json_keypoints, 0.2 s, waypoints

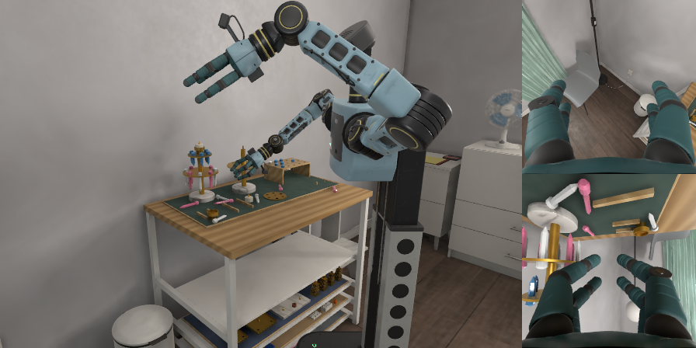R 474 -342 161, 78 34 -52, -42 91 -4, 21, tips 19 -19 131, 19 18 131, -19 19 131, -19 -19 131. L 484 428 567, 84 0 -54, 0 -100 0, 112, tips 19 66 131, 19 -66 131, -19 -66 131, -19 66 131. Base. Camera 357 1202 606, 1 -96 -28, -100 -1 0
{"right": {"points": [379.8, -382.3, 223.1, 482.5, -360.2, 161.6, 465.5, -323.1, 160.2], "thumb": [18.6, -18.6, 131.3], "index": [18.6, 18.5, 131.1], "middle": [-18.6, 19.1, 131.2], "ring": [-18.6, -18.9, 131.0]}, "left": {"points": [383.5, 428.7, 631.9, 484.0, 362.5, 566.7, 484.2, 494.2, 566.4], "thumb": [18.6, 66.1, 131.0], "index": [18.6, -66.1, 131.0], "middle": [-18.6, -66.1, 131.0], "ring": [-18.6, 66.1, 131.0]}, "base": [0.0, 0.0, 0.000]}

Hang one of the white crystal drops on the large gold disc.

{"right": {"points": [391.1, -351.5, 194.4, 498.2, -352.3, 136.5, 495.5, -312.1, 145.7], "thumb": [18.6, -19.3, 131.5], "index": [18.6, 18.7, 131.2], "middle": [-18.6, 19.3, 131.3], "ring": [-18.6, -19.1, 131.1]}, "left": {"points": [383.4, 428.5, 632.0, 483.9, 362.4, 566.8, 484.1, 494.1, 566.6]}, "base": [0.1, 0.1, 0.000]}
